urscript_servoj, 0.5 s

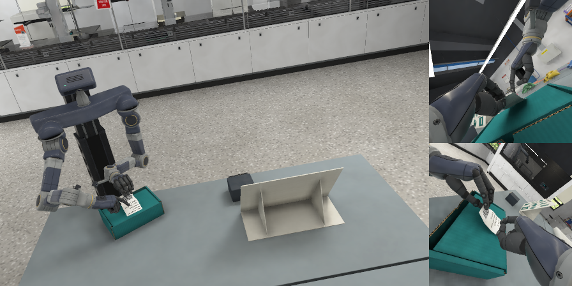R joints 31 58 -45 71 84 -89 -57, 550 -111 907, 3 20 -98, 15 97 21, 0, tips 32 78 94, 28 110 122, 6 40 64, -10 37 59, -22 37 54. L joints 71 -6 -123 103 -92 -52 74, 474 -32 926, 87 2 -50, -50 -1 -87, 0, tips 15 -42 123, 21 -53 125, 5 -55 125, -12 -48 121, -27 -51 110. Torso joints 504. Base. Camera 1915 -316 1932, -76 43 -50, 55 82 -14
servoj([0.5443, 1.0126, -0.7808, 1.2474, 1.4656, -1.5495, -0.9884]) # right
rq_move(255) # right
set_thumb([0.032, 0.078, 0.094]) # right
set_index([0.028, 0.110, 0.122]) # right
set_middle([0.006, 0.040, 0.064]) # right
set_ring([-0.010, 0.037, 0.059]) # right
set_little([-0.022, 0.037, 0.054]) # right
servoj([1.2368, -0.1106, -2.1521, 1.8063, -1.5998, -0.9083, 1.2933]) # left
rq_move(255) # left
set_thumb([0.015, -0.042, 0.123]) # left
set_index([0.021, -0.053, 0.125]) # left
set_middle([0.005, -0.055, 0.125]) # left
set_ring([-0.012, -0.048, 0.121]) # left
set_little([-0.027, -0.051, 0.110]) # left
set_torso([0.504])
set_base([0.000, 0.000, 0.0000])

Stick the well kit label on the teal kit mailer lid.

servoj([0.5454, 0.9470, -0.7968, 1.2314, 1.4310, -1.5100, -1.0479]) # right
set_index([0.028, 0.109, 0.122]) # right
set_ring([-0.010, 0.038, 0.058]) # right
servoj([1.2071, -0.0761, -2.1569, 1.7845, -1.6085, -0.9507, 1.3427]) # left
set_thumb([0.018, -0.049, 0.121]) # left
set_index([0.020, -0.046, 0.123]) # left
set_middle([0.005, -0.053, 0.124]) # left
set_ring([-0.012, -0.049, 0.121]) # left
set_little([-0.028, -0.052, 0.110]) # left
set_base([0.000, 0.000, -0.0001])
